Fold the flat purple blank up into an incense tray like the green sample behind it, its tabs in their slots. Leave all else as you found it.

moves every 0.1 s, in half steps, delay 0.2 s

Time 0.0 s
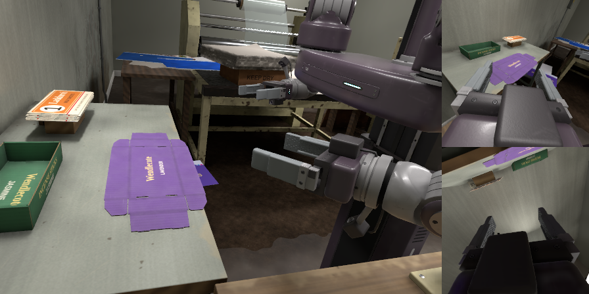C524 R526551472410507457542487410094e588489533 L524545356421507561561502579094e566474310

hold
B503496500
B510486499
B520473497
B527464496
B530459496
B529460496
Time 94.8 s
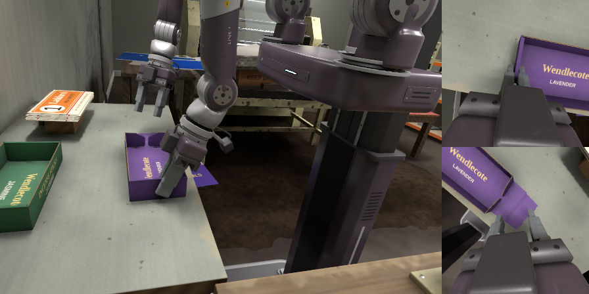C524 R454570454482593466409498541053e480449473 L478585378460590484467502594010e506464387

R490510538499538502500
R489512537499538502500
R486516530500536503500
R486522524499536502496
R485526516499538502500
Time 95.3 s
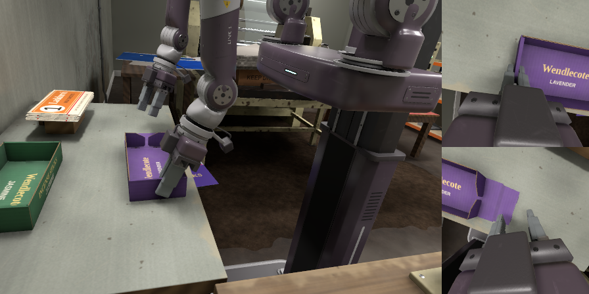C524 R450573465469592474430497571049e482452479 L478585378460590484467502594010e506464387

R485530509502538501500
R485534503502538501500
R484536500499534502500
R487530497499524502500
R494524498500514503497
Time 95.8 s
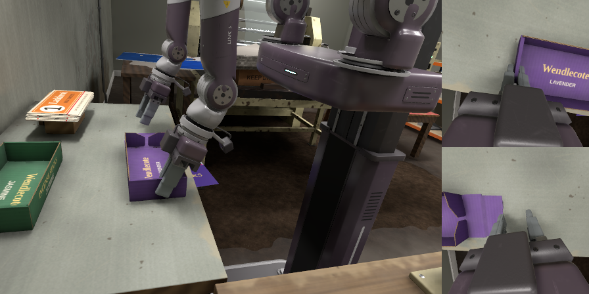C524 R445582469461591485459497591045e481460477 L478585378460590484467502594010e506464387

R497518498500506503500
R498512499500502500500
R501506498
hold
hold
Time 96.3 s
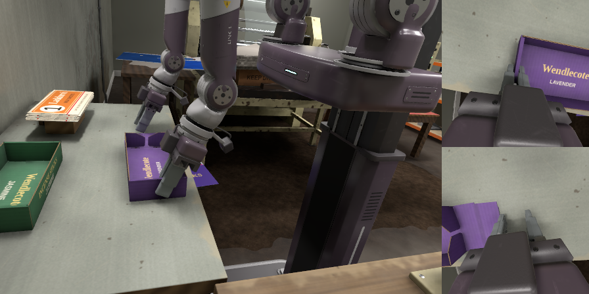C524 R444587468459591488468498595042e480467475 L478585378460590484467502594010e506464387

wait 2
R501502496
R503502492
R506502487
R505502484
R506502487
R505502491500500500500
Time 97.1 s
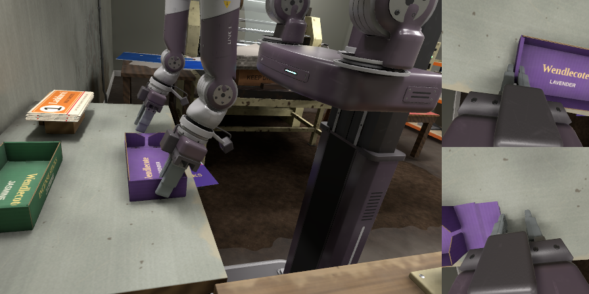C524 R444587468459591489468498595041e480467474 L478585378460590484467502594010e506464387

hold
hold
hold
R503500492
R503498492
R503496492
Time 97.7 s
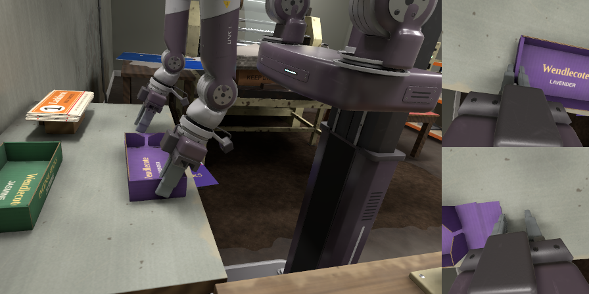C524 R444587467459591490469497595040e480466473 L478585378460590484467502594010e506464387

R505490491
R505484491
R506482489
R506480489
R507478488
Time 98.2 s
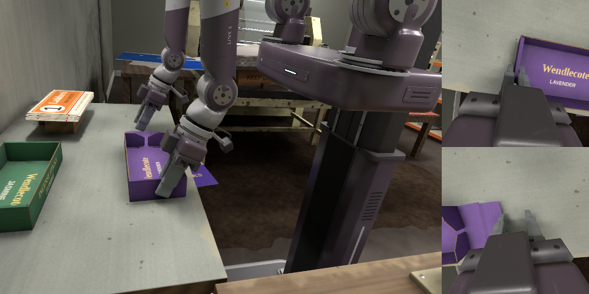C524 R444585467459591490469497595041e481465473 L478585378460590484467502594010e506464387

R508476483
R509478482
R509482482
R509484482
R508486486
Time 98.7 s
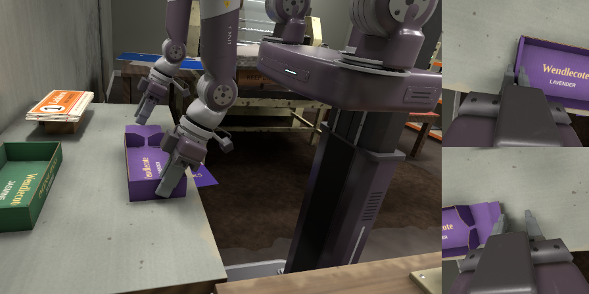C524 R445578463459591489469497595041e483459471 L478585378460590484467502594010e506464387

R499492507
R491504531
R488526534
R490542525
R496540512
